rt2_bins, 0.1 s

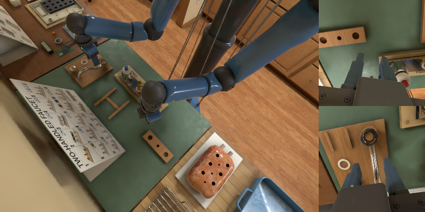R 361 -478 984, -6 2 -100, 26 97 0, 44. L 490 -72 1037, 0 0 -100, -55 -83 0, 32. Base. Camera 715 16 1702, -41 -10 -91, -51 85 13

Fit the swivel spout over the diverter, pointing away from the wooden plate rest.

0 128 128 127 128 128 128 137 128 128 128 128 128 128 169 128 128 128
